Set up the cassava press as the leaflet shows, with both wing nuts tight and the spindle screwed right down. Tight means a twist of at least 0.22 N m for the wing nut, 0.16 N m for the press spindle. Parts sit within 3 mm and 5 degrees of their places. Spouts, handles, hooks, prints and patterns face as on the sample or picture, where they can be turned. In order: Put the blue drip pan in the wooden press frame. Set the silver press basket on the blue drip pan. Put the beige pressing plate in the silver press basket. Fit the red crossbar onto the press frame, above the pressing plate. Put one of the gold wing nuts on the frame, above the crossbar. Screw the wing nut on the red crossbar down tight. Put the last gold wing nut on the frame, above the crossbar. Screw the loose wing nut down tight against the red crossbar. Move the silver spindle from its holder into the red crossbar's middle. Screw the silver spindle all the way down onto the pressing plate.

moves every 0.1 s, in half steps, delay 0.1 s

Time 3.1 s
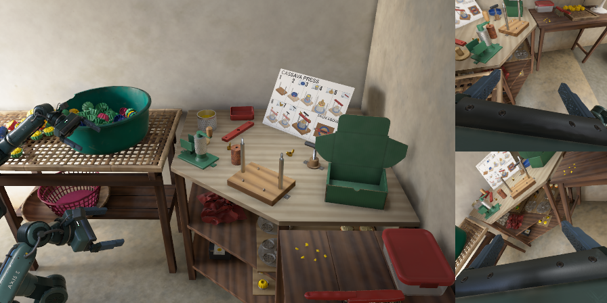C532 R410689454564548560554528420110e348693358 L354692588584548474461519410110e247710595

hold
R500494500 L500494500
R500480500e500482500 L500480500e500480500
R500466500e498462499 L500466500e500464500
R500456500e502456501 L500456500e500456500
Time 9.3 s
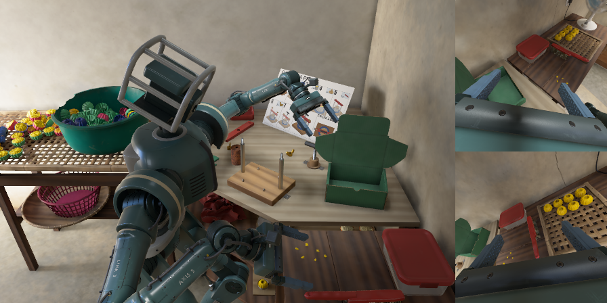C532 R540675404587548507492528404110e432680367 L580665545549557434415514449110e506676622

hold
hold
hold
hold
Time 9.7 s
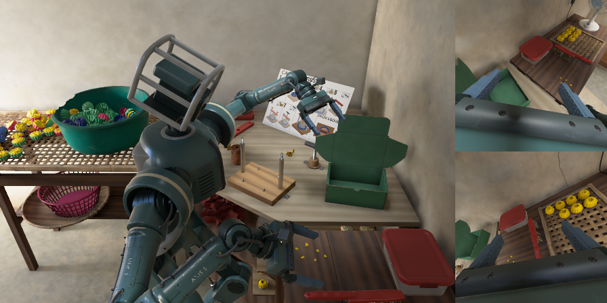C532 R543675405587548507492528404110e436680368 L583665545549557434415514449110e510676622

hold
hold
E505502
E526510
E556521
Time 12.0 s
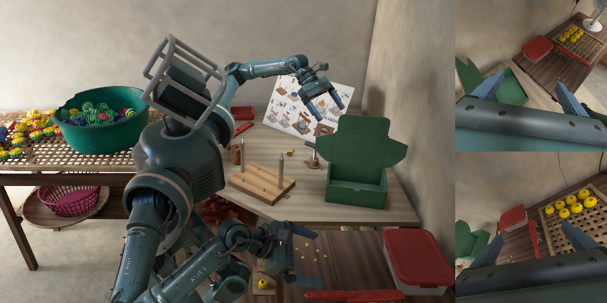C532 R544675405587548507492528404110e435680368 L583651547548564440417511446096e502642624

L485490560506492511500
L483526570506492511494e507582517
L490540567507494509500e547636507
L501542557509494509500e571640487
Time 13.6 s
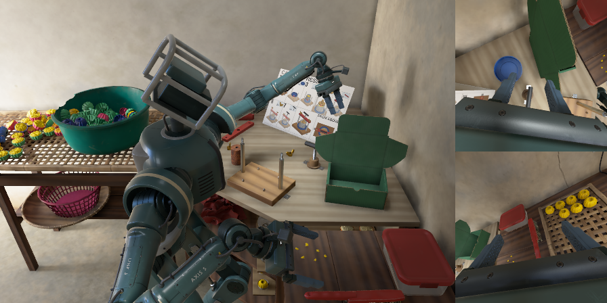C532 R544675405587548507492528404110e435680368 L605677598535588467431501428055e523671615

L529602508510488514493
L520604499510490512500
L515604492510490512493
L513604492510488514500
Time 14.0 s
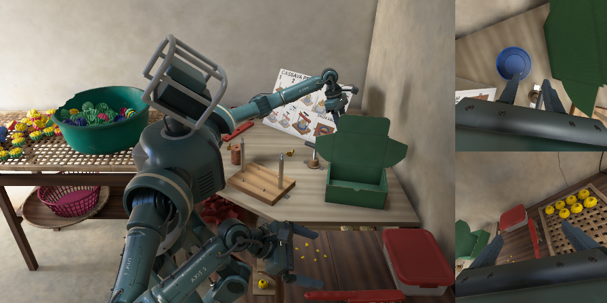C532 R544675405587548507492528404110e435680368 L611696601528593476436500423042e527676612

L513602492510490514494
L511598492510490512500
L509584493509490509497
L507558495505494507500
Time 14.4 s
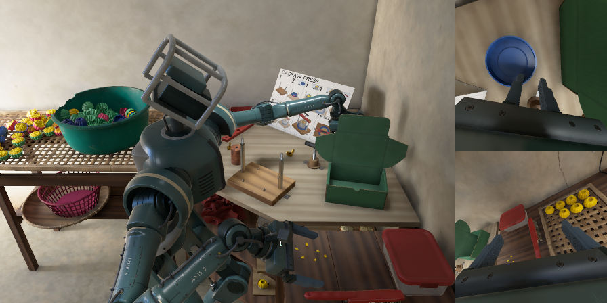C532 R544675405587548507492528404110e435680368 L615722599519597486444500417029e530683607

L504532499503498505500
L502512498
L502502500
hold
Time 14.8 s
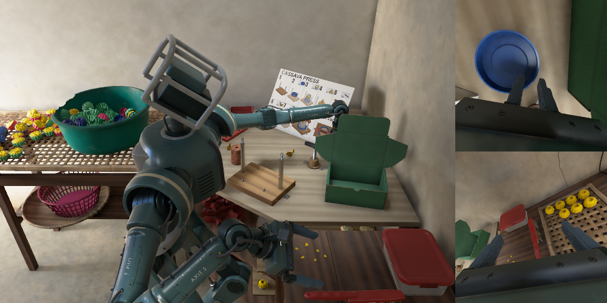C532 R544675405587548507492528404110e435680368 L616731598516598490446500416026e532685604

hold
L501506494
L500512490498498498500
L500524484
L503534480
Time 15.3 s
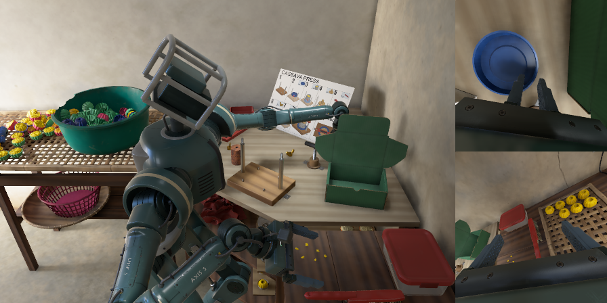C532 R544675405587548507492528404110e435680368 L616732597517598489446500416026e532686604

L505540481500500498500
L506538489
L505528497
L504520499
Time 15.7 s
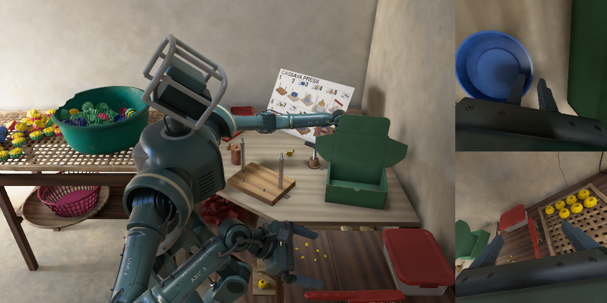C532 R544675405587548507492528404110e435680368 L617740594518598490447501415026e532689602

L502512498
hold
hold
L500498500500500500474
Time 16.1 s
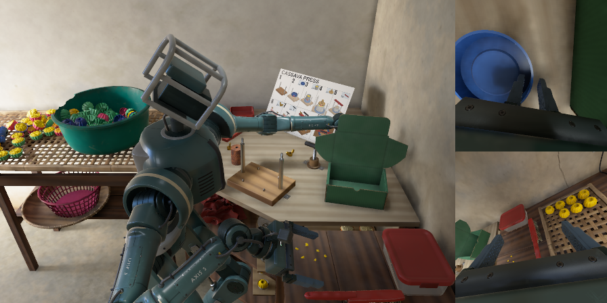C532 R544675405587548507492528404110e435680368 L617743593518598490447501415026e532690601

hold
hold
hold
hold
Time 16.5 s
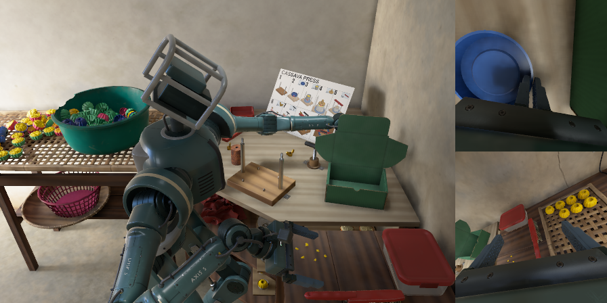C532 R544675405587548507492528404110e435680368 L617742593518598490447501415004e532690601

hold
hold
hold
L500486500
L498466500
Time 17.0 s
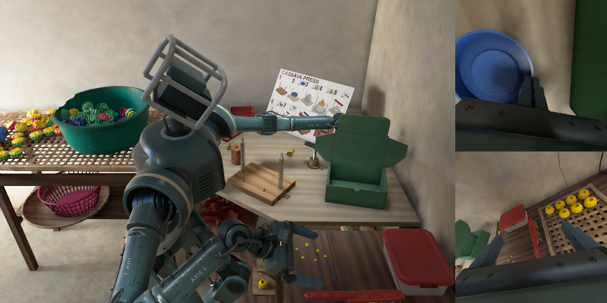C532 R544675405587548507492528404110e435680368 L617742593517598489447500415003e533690601

L490438498e494488513
L483414495
L471406492
L463406488
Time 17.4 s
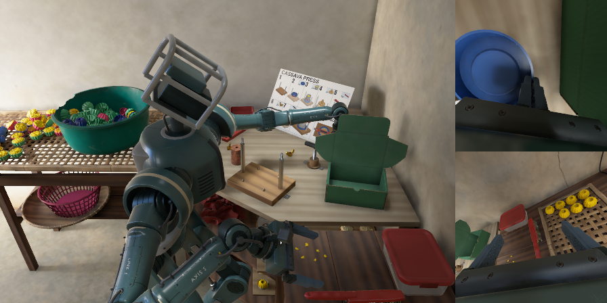C532 R544675405587548507492528404110e435680368 L614727593518598490447501415003e531687604

L457412487
L456420485
L463442488
L475464492
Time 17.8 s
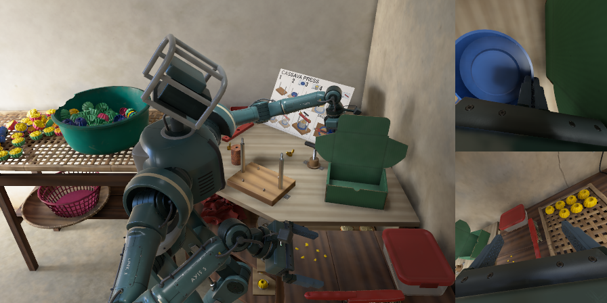C532 R544675405587548507492528404110e435680368 L605709590518598490447501415003e527681610

L488484496
hold
hold
hold
L500498500 B499500505
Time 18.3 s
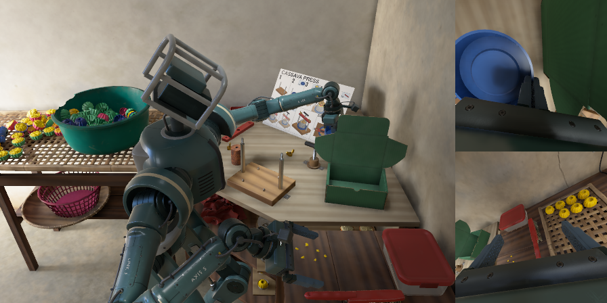C532 R544675405587548507492528404110e435680368 L603706589517598489447500415003e525679612

B499500515
B498500525
B497501535
B497501544
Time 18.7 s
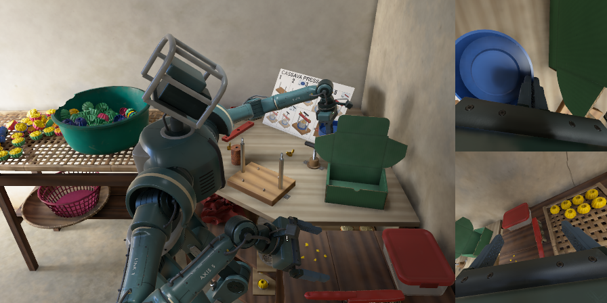C532 R548675410587548512497528404110e441680368 L597706597518598490451500413003e520679615

B496501552
B495501559
B495501566
B495501571
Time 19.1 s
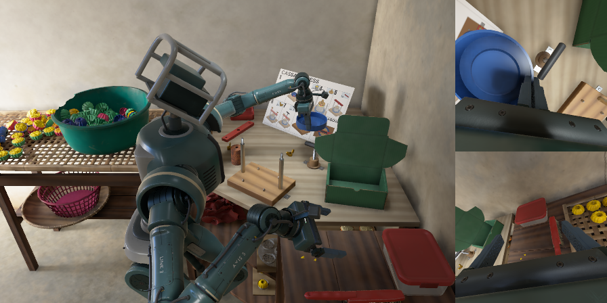C532 R560675429583548526514528405110e460680369 L577706622519598493467500406003e500679626

B495501575
B494501577
B494501578
B494501578
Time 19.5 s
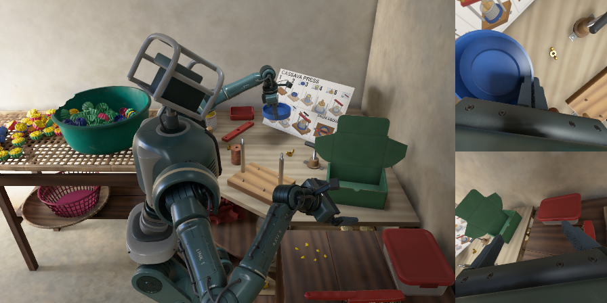C532 R572675458575548545535528411110e488680376 L544706650520598498490500401003e468679635

B494501577
B494501573
B495501569
B495501563
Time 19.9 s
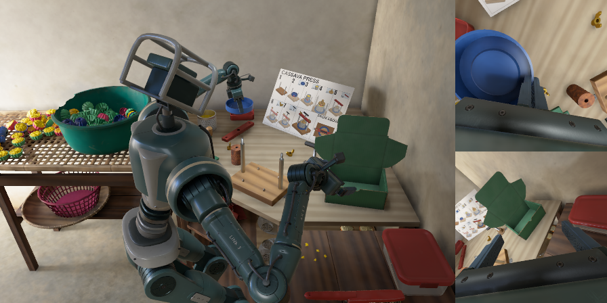C532 R576675489563548561555528421110e514680390 L504706668520598503513500401003e434679637

B496501557
B496501549
B497500541
B498500531
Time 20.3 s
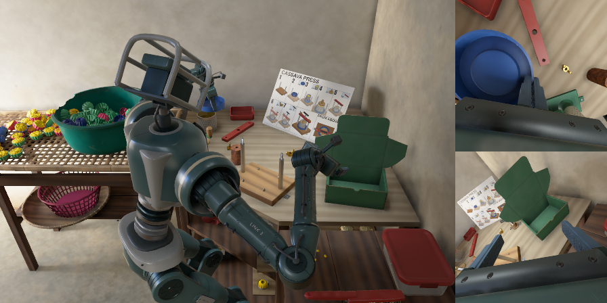C532 R575675509553548570566528431110e531680404 L477706676520598506528500404003e408679633

B499500521
B499501511
hold
hold
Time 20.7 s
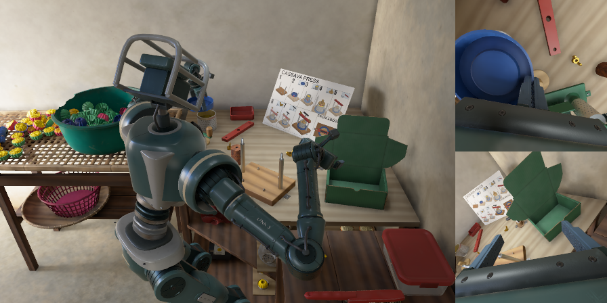C532 R574675518547548574571528436110e537680410 L463706677519598507535500406003e398679630

hold
hold
hold
hold
Le492484502
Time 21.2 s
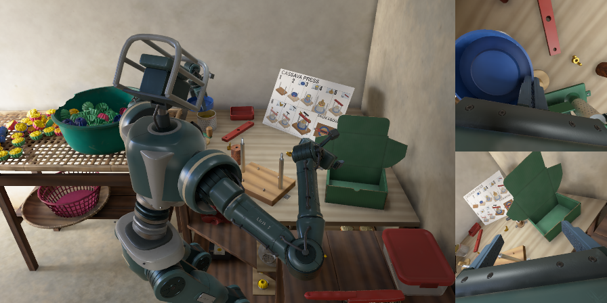C532 R574675518548548574571528436110e537680410 L464706677519598507534500406003e398679630

Le486470503
Le486464503
Le484468500
Le489472501
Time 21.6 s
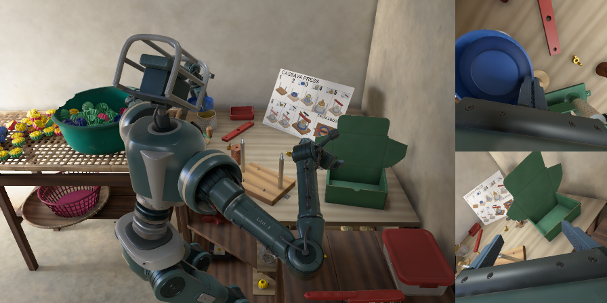C532 R574675518547548574571528436110e537680410 L464706677519598507535500406003e396674630

Le491476500
Le491472500
hold
Le496480502
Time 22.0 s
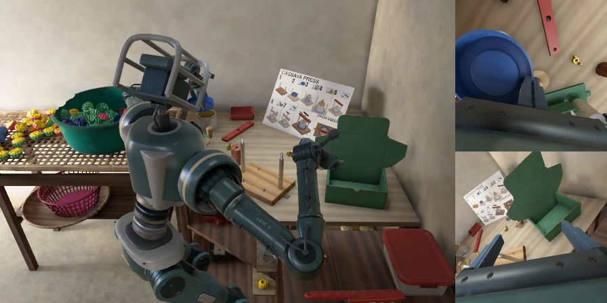C532 R574675518547548574571528436110e537680410 L464706677519598507535500406003e394668630

Le496476502
Le496478500
Re500496500 Le497480499
Re501500502 Le497480499
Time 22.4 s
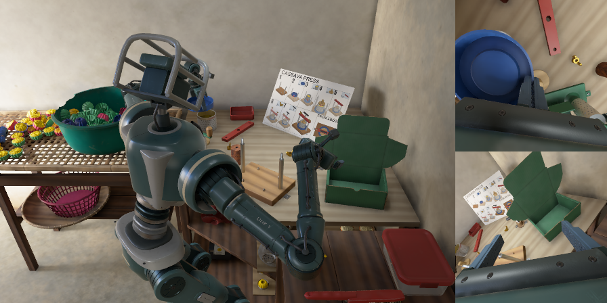C532 R574675518547548574571528436110e537679410 L464706677519598507535500406003e393664630

Re501504502 Le497482499
Le499482498
Le499482498
Re501502502 Le499480498
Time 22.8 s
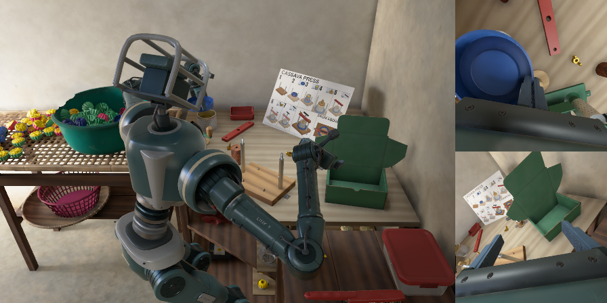C532 R574675518547548574571528436110e537679410 L464706678519598507535500406003e392660630

Le498478496
L500498500
hold
hold
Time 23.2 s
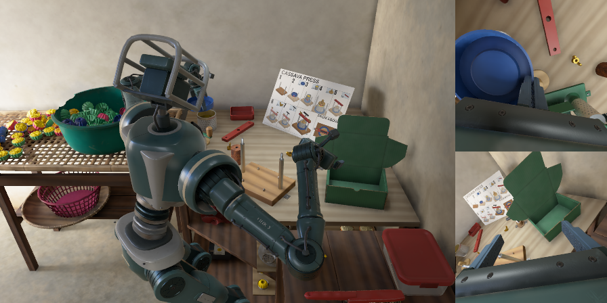C532 R574675518548548574571528436110e537680410 L464706677519598507535500406003e392656630

hold
L510500485501504502500
L522500470501510502500
L541500446500520500500
L555504426500526500500
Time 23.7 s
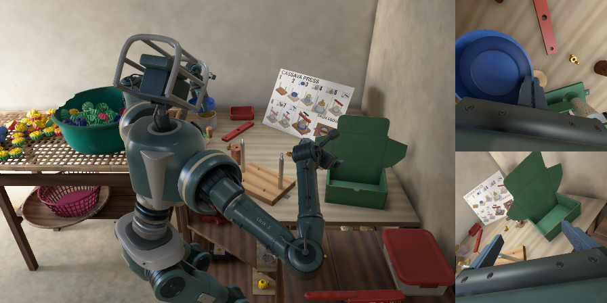C532 R574675518548548574571528436110e537680410 L466706674519598507531501405003e393656630

L561504416500530500500
L564504412500532500500e529488507
L565504411500530500500e539482508
L565504414500530500500
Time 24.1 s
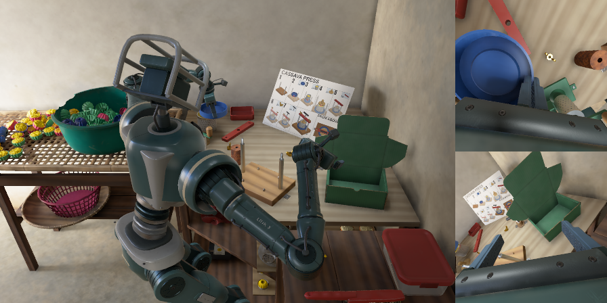C532 R574675518548548574571528436110e537680410 L479707657520598502509501400003e397655631

L565504414500532500500
L564504412500532500500
L564502412500530500500
L564504412500530500500
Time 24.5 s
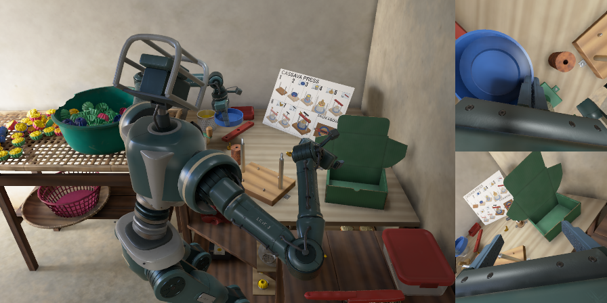C532 R574675518547548574571528436110e537680410 L494708637519598498485501401003e408652633

L565504414500530500500e572488499
L565504414500530500500e577486494
L565504414500530500500e581490490
L562504413500530500500e579496486
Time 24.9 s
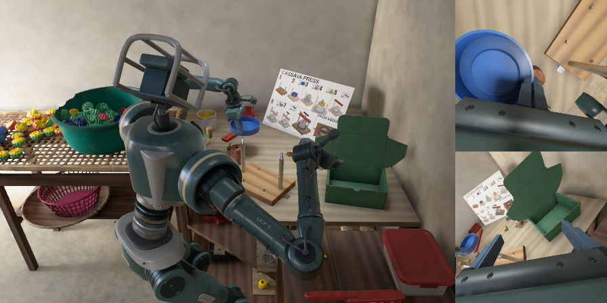C532 R574675518548548574571528436110e537680410 L508709618518598493463500407003e425650633

L562504413500530500500e582496480
L563504415499530498500e584498474
L561506412499524498500e579498470
L553508409500516500500
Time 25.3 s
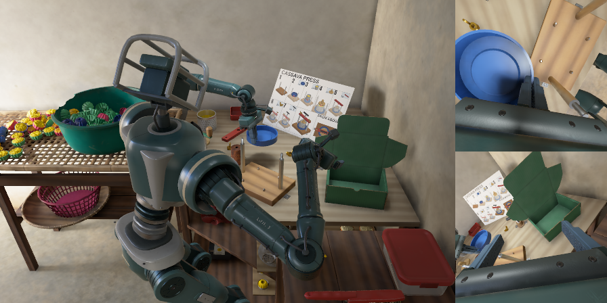C532 R574675518548548574571528435110e537680410 L522711598515598489442500418003e443649629

L530518406502510499500
L504526404
L475534409
L454540416
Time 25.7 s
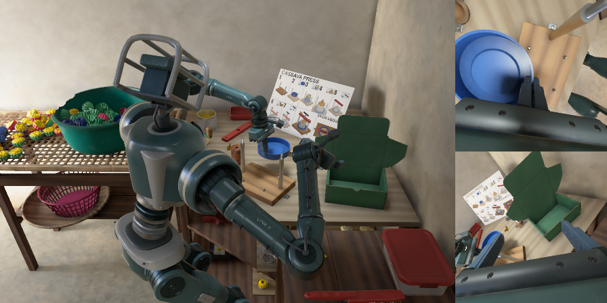C532 R574675518548548574571528436110e537680410 L529715577514598488435500424003e458650622

L441542423
L440538433
L454528450498500501500e509504495
L471518468e507502496
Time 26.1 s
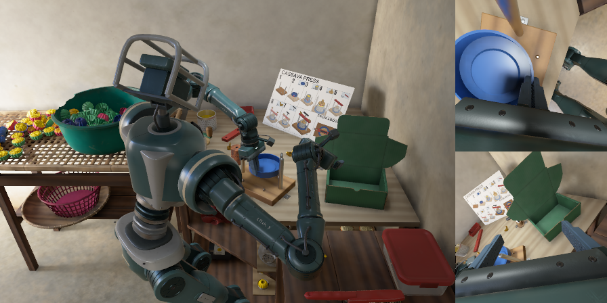C532 R574675518547548574571528436110e537680410 L518724560515598488436501423003e461652620

L487508484e504500498
Le502500499
hold
hold
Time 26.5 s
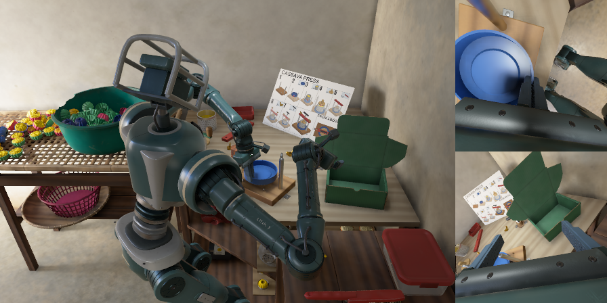C532 R574675518547548574571528436110e537680410 L514727556514598488436499423003e462652619

L500502504
L502508508499500498500
L505516513
L504524516499500498500
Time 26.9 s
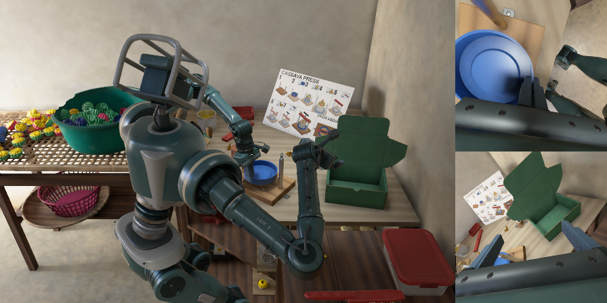C532 R574675518547548574571528436110e537680410 L514727557514598487436499424003e461653620

L504526511
L501526506
L501520502
L500514500
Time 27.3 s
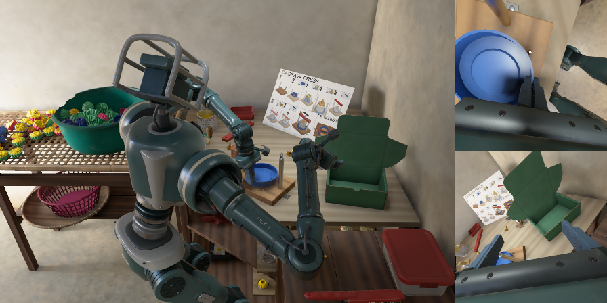C532 R574675518547548574571528436110e537680410 L515733559515598486436499424003e460657621

hold
hold
hold
L501500502500500500511
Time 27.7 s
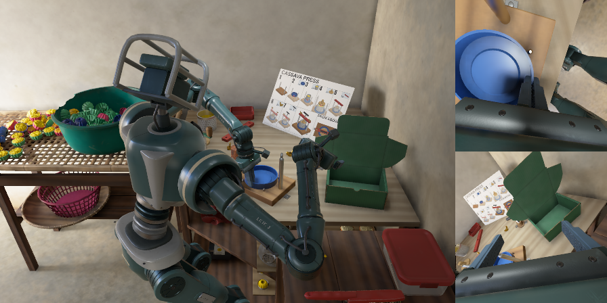C532 R574675518548548574571528436110e537680410 L515735559515598486436499424003e461658621

hold
L500500500
hold
hold
hold
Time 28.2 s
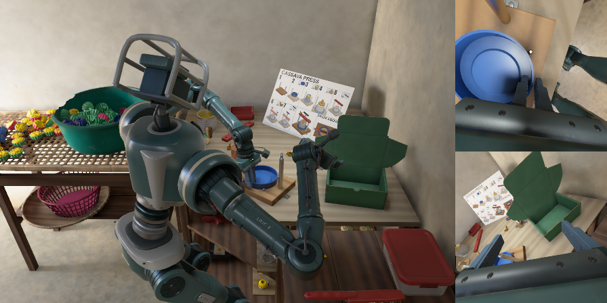C532 R574675518547548574571528436110e537680410 L515735559515598486436499423014e461658621

L496484502
L496464505500498500505
L497438506502490499500e485460506
L496416509501480497507e480446504
L494402515501474497500
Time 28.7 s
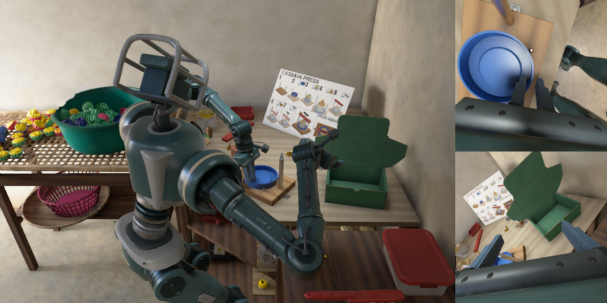C532 R574675518547548574571528436110e537680410 L514730560515598487437499422019e459653622

L493398524501470497506
L490400535501468497500
L485406547501468497506
L476418561501470497500
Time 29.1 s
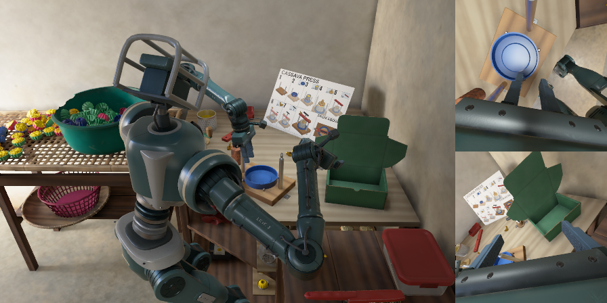C532 R574675518547548574571528436110e537680410 L513708564520597491454501411032e450641624

L473430575501470497507e423474517
L469448588501468497500e417486519
L465464594502468499506e417500519
L463478598502470499500e416510517
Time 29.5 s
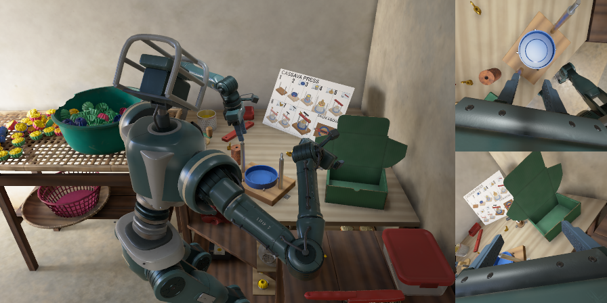C532 R574675518547548574571528436110e537680410 L506689581525597497480503402045e433636628

L462488601501470497506
L461500604503468496500
L461508604503468496507
L462514601501468497500
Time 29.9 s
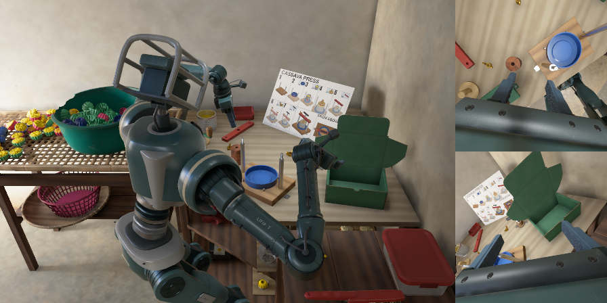C532 R574675518547548574571528436110e537680410 L499686601527596503501503400057e415640631

L462520601502468499506
L461526599504470498500
L463528598503470496506
L463528598503468496500e455524493
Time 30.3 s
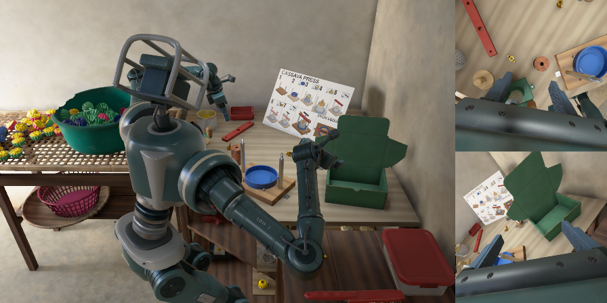C532 R574675518547548574571528436110e537680410 L489690626527596511528504404070e401648631

L463530598503468496507e466514492
L463530598501468497500
L461530599501468497506
L461532599503468496500
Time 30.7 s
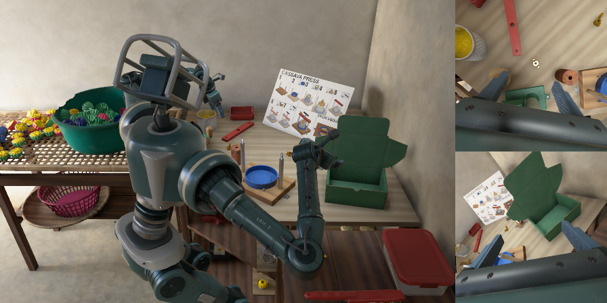C532 R574675518547548574571528436110e537680410 L481697648526595518550503414083e392652630

L463532598503470496506
L465534597503470496500
L465536597503468496507
L464538595501468497500
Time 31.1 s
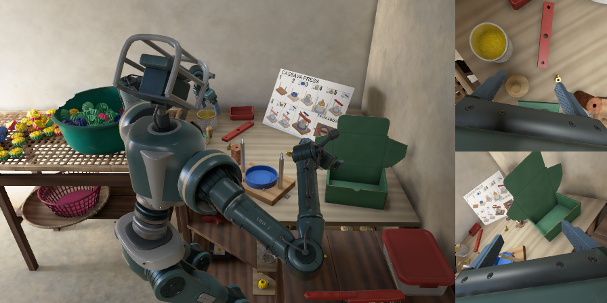C532 R574675518547548574571528436110e537680410 L472704670523594525570502428095e390656629

L465538594501468497506
L469542593504470498500
L474544585504472498500e533500509
L483540560501478497500e530500509
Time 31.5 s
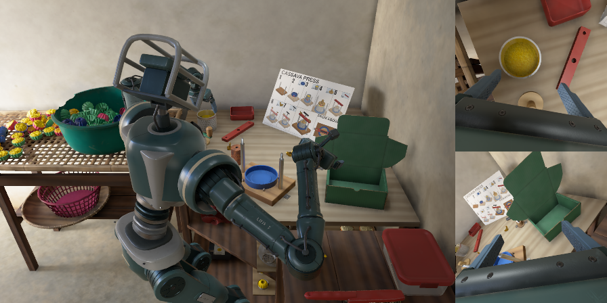C532 R574675518547548574571528436110e537680410 L464713691518593530585501447108e393657631

L494528535501486497500e521500505
L501516513502494499500
hold
L502500499
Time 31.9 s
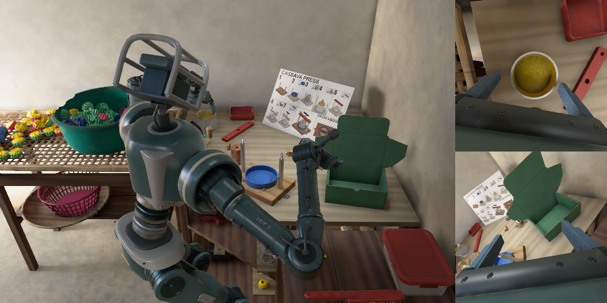C532 R574675518547548574571528436110e537680410 L461720700516593533590500457108e399657632

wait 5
L502500499
hold
hold
hold
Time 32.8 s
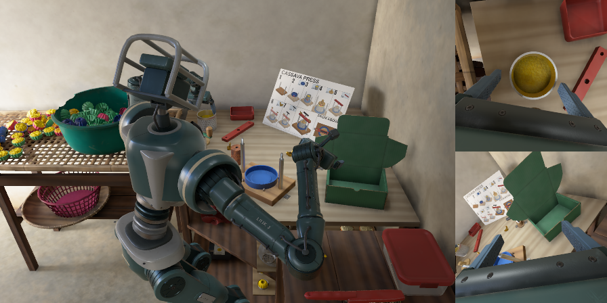C532 R574675518547548574571528436110e537680410 L462720700516593533590500457108e399657632

L504508498
L506518494
L509532500
L509540509
L508544514
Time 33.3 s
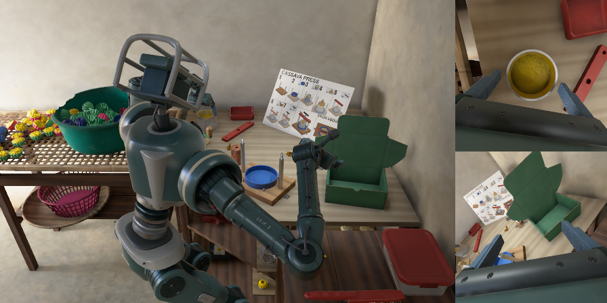C532 R574675518547548574571528436110e537680410 L463723700516593533590500457108e400658632

L506544515
L504534511
L505524509
hold
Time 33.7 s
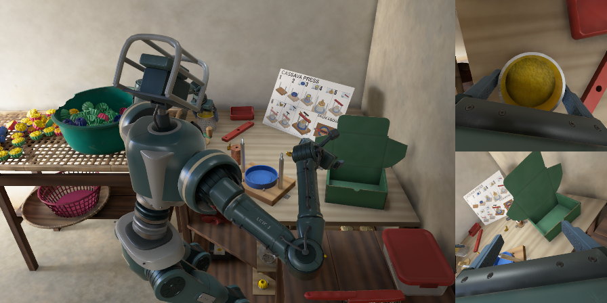C532 R574675518547548574571528436110e537680410 L465733703516593533590500457108e405661633

L501504502
hold
hold
L500498500500498500460
L500498500500498500460
